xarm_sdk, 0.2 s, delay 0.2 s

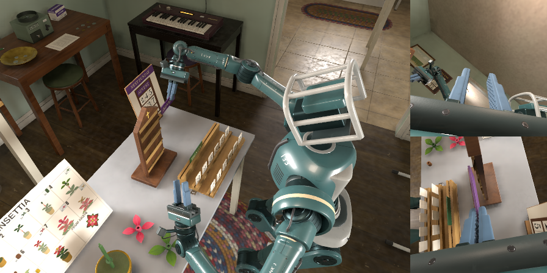R 626 -218 1053, 8 59 -80, 99 -14 -1, 3. L 431 222 1086, 24 -58 78, -82 30 48, 30. Base. Camera 212 730 1893, 18 -66 -73, -97 -26 0
right.set_servo_cartesian([625.6, -218.1, 1053.1, -179.6, -36.4, 81.9])
right.set_gripper_position(25)
left.set_servo_cartesian([430.7, 222.5, 1085.7, 31.5, -23.7, 56.1])
left.set_gripper_position(232)
base.move(0.0, 0.0, 0.0)

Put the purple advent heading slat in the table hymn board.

right.set_servo_cartesian([633.2, -206.9, 1052.9, -179.8, -35.4, 82.0])
right.set_gripper_position(31)
left.set_servo_cartesian([430.7, 222.4, 1085.7, 31.6, -23.7, 56.0])
